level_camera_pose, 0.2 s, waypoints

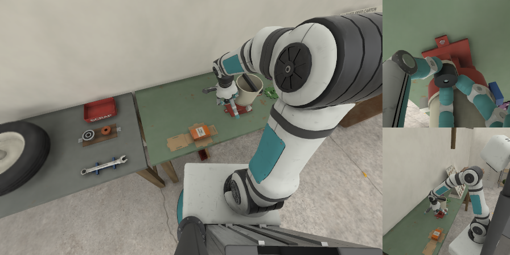R 190 616 509, 26 96 14, 74 -29 60, 24, tips 0 -21 147, 112 -36 129, 11 16 147, -12 16 147, -113 -37 129. Base. Camera 1581, 0 88 48, 100 0 0
R548654377526596514574471560024t500500500i500500500m500500500r500500500l500500500 B500500500

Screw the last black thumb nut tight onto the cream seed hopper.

R548654377527596512584471546007t500536474i495502505m482475478r519474477l506502505
